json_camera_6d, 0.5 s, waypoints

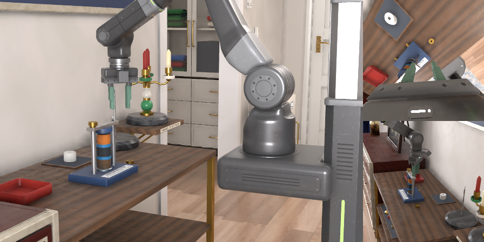R -200 -52 1751, -1 98 18, 91 -7 41, 42. Base. Camera 476, 0 -98 -18
{"arm": {"position": [-0.200, -0.052, 1.751], "rotation": [-0.417, -0.165, 0.894, 0.909, -0.068, 0.412], "gripper": 0.042}, "base": [0.000, 0.000, 0.000]}

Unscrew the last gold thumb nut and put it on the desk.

{"arm": {"position": [-0.249, -0.066, 1.639], "rotation": [0.391, -0.158, 0.907, 0.920, 0.071, -0.384], "gripper": 0.042}, "base": [0.000, 0.000, 0.000]}
